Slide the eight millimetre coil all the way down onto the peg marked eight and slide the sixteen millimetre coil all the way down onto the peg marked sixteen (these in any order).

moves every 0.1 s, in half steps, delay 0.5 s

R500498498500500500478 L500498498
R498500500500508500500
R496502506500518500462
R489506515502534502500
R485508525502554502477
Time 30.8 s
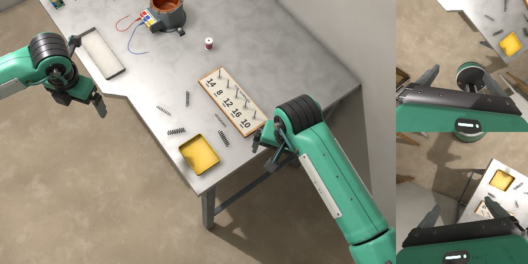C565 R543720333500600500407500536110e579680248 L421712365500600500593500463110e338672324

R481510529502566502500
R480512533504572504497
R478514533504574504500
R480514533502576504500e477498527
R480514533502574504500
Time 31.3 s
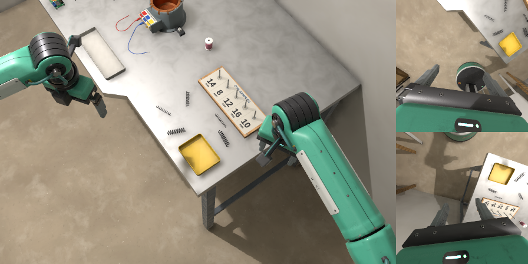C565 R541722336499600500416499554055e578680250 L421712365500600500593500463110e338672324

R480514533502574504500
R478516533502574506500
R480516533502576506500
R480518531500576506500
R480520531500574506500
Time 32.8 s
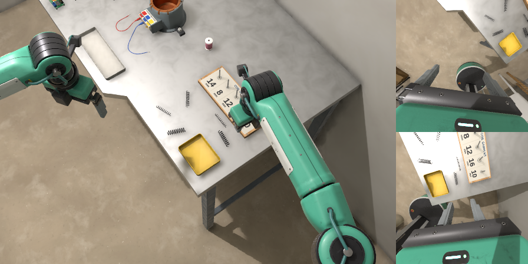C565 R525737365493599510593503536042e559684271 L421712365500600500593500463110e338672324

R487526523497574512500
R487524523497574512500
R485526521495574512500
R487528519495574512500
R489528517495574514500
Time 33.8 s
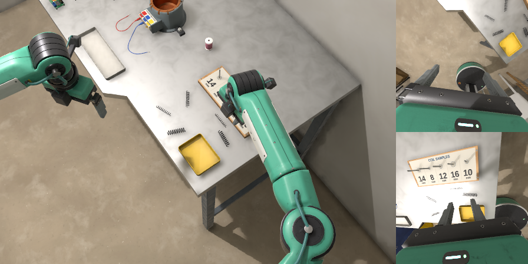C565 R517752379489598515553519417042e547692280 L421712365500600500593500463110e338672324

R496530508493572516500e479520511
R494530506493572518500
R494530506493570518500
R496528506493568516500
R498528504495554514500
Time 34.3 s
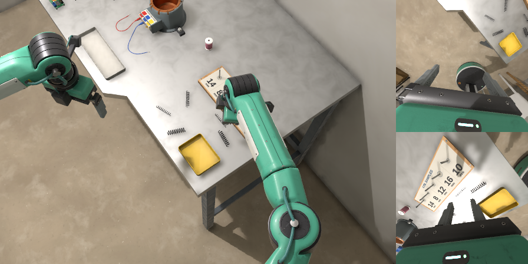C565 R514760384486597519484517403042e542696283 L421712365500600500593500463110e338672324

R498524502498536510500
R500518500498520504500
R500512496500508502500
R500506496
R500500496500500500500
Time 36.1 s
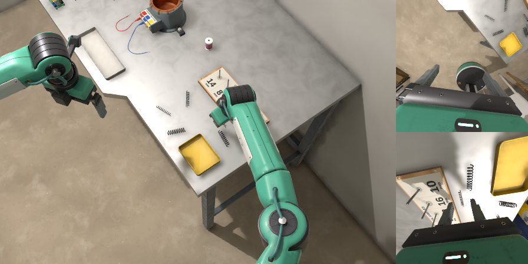C565 R512773387484596523417500444042e539703284 L421712365500600500593500463110e338672324

hold
R502498498500500500496
hold
R500498496502500500496
hold
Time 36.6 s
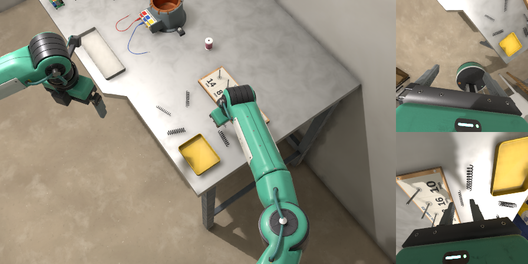C565 R512773387484596522417500443034e539703284 L421712365500600500593500463110e338672324

R502496496500500500496
hold
R500498496500500500496
hold
R500498498
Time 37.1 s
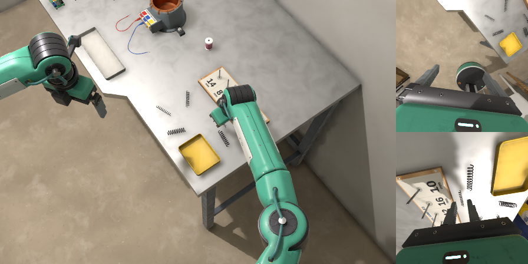C565 R512773387484596523418500443026e539703284 L421712365500600500593500463110e338672324

R498500500
R496506504
R491510512
R487514517500500500497
R487518515
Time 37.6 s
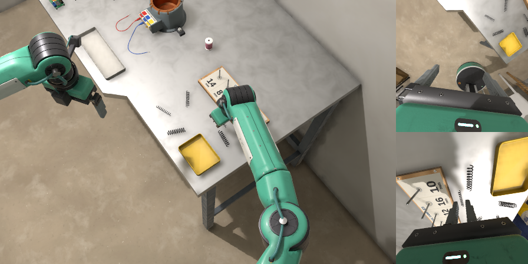C565 R512773387484596523418500443018e539703284 L421712365500600500593500463110e338672324

R492522510
R498520504
R500516498
R502512496
R500506496
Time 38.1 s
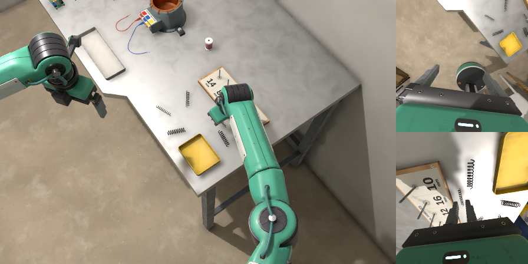C565 R510775390484596522418500443015e532706287 L421712365500600500593500463110e338672324

hold
R500500494
R500500494500500500496
hold
R500500496500500500497
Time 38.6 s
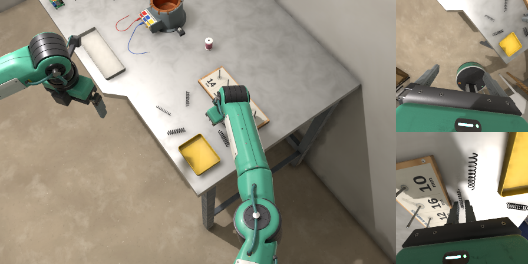C565 R509781393484596522418500443015e526711288 L421712365500600500593500463110e338672324

hold
R500500496500500500497
hold
R500500494
hold
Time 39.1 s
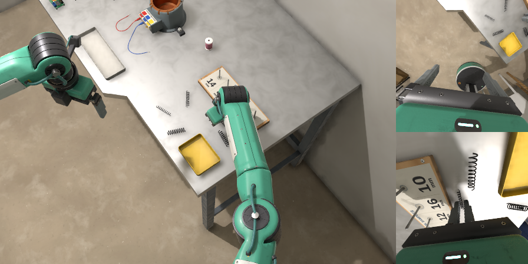C565 R509781393485596522418500443011e526711288 L421712365500600500593500463110e338672324

hold
R500492494
R500482496502498500500
R502470498506492494500
R502462498511484489500
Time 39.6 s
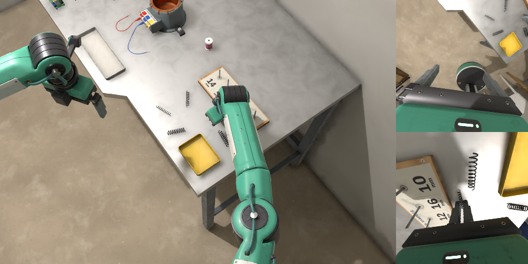C565 R509781393485596522418500443007e526711288 L421712365500600500593500463110e338672324

R502460500517474483500
R502462502521466477500
R504468504523462473500
R504470506523460471500
R502470508524460469500
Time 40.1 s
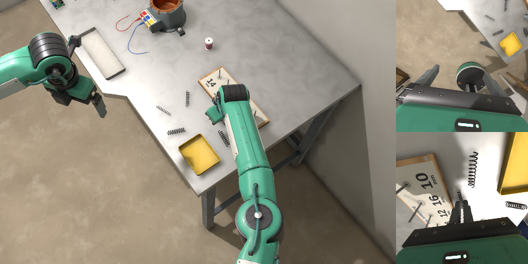C565 R509778393486596524419503441007e528708288 L421712365500600500593500463110e338672324

R502474508522462467500
R500476508520464465500
R500476508520464465500
R502478510518464463500
R504480510516466459500
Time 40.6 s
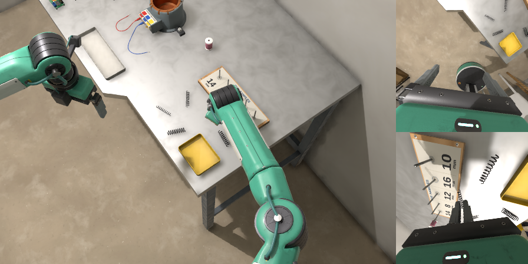C565 R510769394497592539445531423007e538699285 L421712365500600500593500463110e338672324

R500484510514468459500e478478509
R499484512514470457500
R501484512512472457500e482496507
R503486512512472455500e490510505
R504490510510474452500e490520507
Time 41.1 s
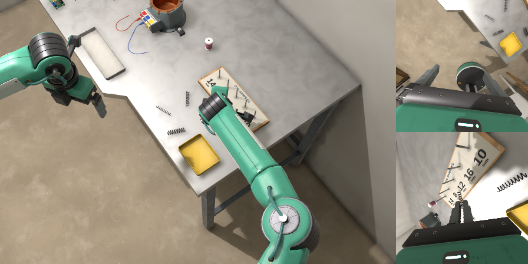C565 R510763398511580559494559420007e539690284 L421712365500600500593500463110e338672324

R503490512510476452500e490522505
R503492512508478452500
R503494512506480450500
R505492514507482448500
R505494514507484448500
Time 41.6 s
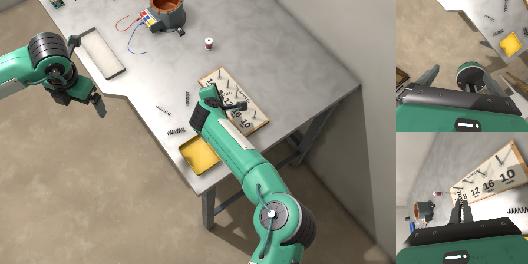C565 R510760402523565572542560432007e536688285 L421712365500600500593500463110e338672324

R507498512505486448500e469526513
R507498512503488448500e471532511
R509498514502490456500
R509500514502492466500
R511500517501496480500
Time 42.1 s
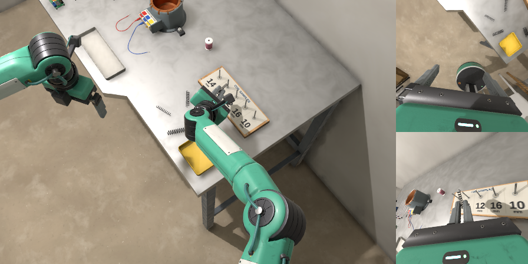C565 R511758406533548581575538446007e531689287 L421712365500600500593500463110e338672324

R511502517
R509500512500500498500
R506502506
hold
R502498498
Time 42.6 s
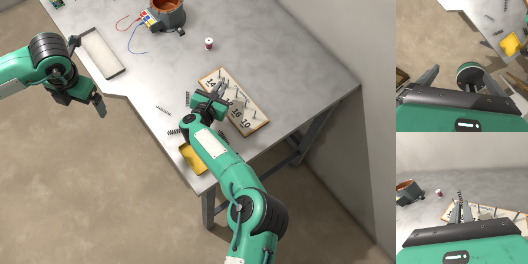C565 R513758411541529586590503456007e523694290 L421712365500600500593500463110e338672324

hold
hold
hold
hold
hold
